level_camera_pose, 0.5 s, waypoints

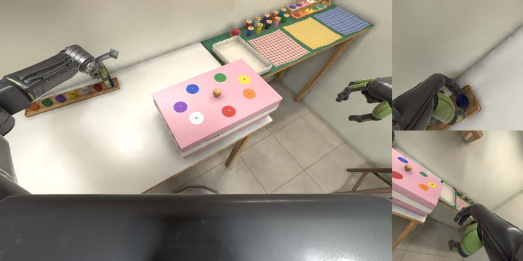R 418 349 258, -1 96 26, -26 -26 93, 43, tips 15 18 124, 24 76 125, 6 76 125, -10 40 66, -21 39 59. L -407 532 543, 0 100 1, 45 1 -90, 37, tips 15 -21 124, 24 -73 126, 6 -73 126, -10 -40 66, -21 -39 59. Base. Head 0 62. Camera 568, 0 88 47, 100 0 0
R604587314499596526474474593043t500500500i500500500m500500500r500500500l500500500 L398633386500600501545501410037t500500500i500500500m500500500r500500500l500500500 B500500500 E500500

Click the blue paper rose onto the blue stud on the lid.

Rm500499500 L398635386500600501544501410037i500501499l500500501
